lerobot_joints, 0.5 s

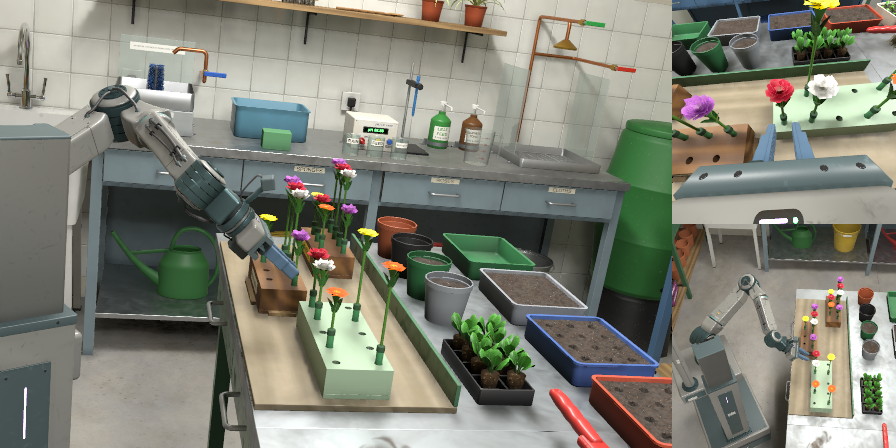R joints 65 66 -93 126 120 67 94, -258 -458 137, -38 -67 -64, -87 49 0, 22. Torso joints 508. Base. Camera -1358 470 637, 70 -66 -27, -65 -75 13
{"j1.pos": 64.5, "j2.pos": 66.0, "j3.pos": -93.2, "j4.pos": 126.1, "j5.pos": 120.2, "j6.pos": 67.0, "j7.pos": 94.0, "grip.pos": 20, "t1.pos": 508.1, "forward.pos": 0.0, "left.pos": 0.0, "turn_left.pos": 0.0}

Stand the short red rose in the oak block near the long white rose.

{"j1.pos": 65.9, "j2.pos": 66.8, "j3.pos": -91.2, "j4.pos": 124.1, "j5.pos": 121.1, "j6.pos": 66.0, "j7.pos": 94.6, "grip.pos": 20, "t1.pos": 508.1, "forward.pos": 0.0, "left.pos": 0.0, "turn_left.pos": 0.0}
